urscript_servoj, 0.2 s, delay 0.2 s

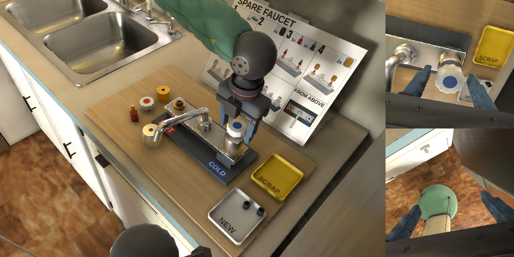R joints -7 27 -11 132 28 -115 29, 468 -276 981, 0 0 -100, 0 -100 0, 110. L joints 84 16 -106 86 -95 72 -95, 792 -80 1059, 0 0 -100, 22 -97 0, 66. Torso joints 943. Base. Camera 451 -398 1575, 37 54 -75, 85 -53 3
servoj([-0.1300, 0.4767, -0.1975, 2.3051, 0.4804, -2.0106, 0.5033]) # right
rq_move(0) # right
servoj([1.4672, 0.2862, -1.8459, 1.5069, -1.6654, 1.2562, -1.6661]) # left
rq_move(101) # left
set_torso([0.943])
set_base([0.000, 0.000, 0.0000])

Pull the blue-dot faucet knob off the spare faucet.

servoj([1.4656, 0.2857, -1.8462, 1.5046, -1.6649, 1.2565, -1.6677]) # left
rq_move(176) # left
set_base([0.000, 0.000, -0.0002])
